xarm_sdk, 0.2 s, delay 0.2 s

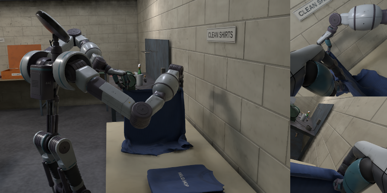R 666 -521 391, 39 13 -91, 86 29 41, 1, tips 22 48 151, 25 70 154, 6 68 154. L 395 -238 414, 17 -29 -94, -48 81 -34, 0, tips 23 -51 152, 34 -68 155, 6 -63 153. Base. Camera -1045 -1544 774, 77 60 -22, 61 -79 -3
right.set_servo_cartesian([666.3, -521.5, 390.9, 155.6, 0.1, 108.8])
right.set_gripper_position(5)
right.move_thumb(21.7, 48.3, 151.4)
right.move_index(24.6, 70.5, 154.5)
right.move_middle(6.3, 68.2, 154.3)
left.set_servo_cartesian([395.4, -237.8, 413.6, -160.3, 0.0, -149.1])
left.set_gripper_position(0)
left.move_thumb(23.2, -51.5, 151.9)
left.move_index(34.1, -68.4, 155.1)
left.move_middle(5.5, -63.3, 153.1)
base.move(0.0, 0.0, 0.0)

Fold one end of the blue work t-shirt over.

right.set_servo_cartesian([709.4, -478.2, 327.9, 156.9, 0.1, 109.0])
right.set_gripper_position(0)
right.move_thumb(25.6, 77.1, 138.5)
right.move_index(28.4, 46.8, 144.2)
right.move_middle(6.8, 56.7, 148.5)
left.set_servo_cartesian([440.4, -191.9, 349.4, -162.7, 0.2, -145.1])
left.move_thumb(25.5, -81.3, 137.8)
left.move_index(29.1, -45.3, 144.2)
left.move_middle(6.4, -55.2, 149.1)
base.move(0.1, 0.0, 0.0)
